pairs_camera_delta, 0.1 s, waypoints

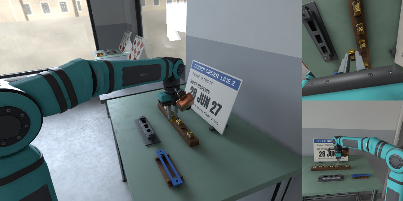R 97 71 810, 8 89 45, 95 -21 25, 17. Camera 524, -7 -89 -45

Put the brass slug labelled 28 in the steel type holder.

position x=-87 y=-14 z=+40 rotation rx=+0.2 ry=-0.3 rz=+0.5 grip=-17
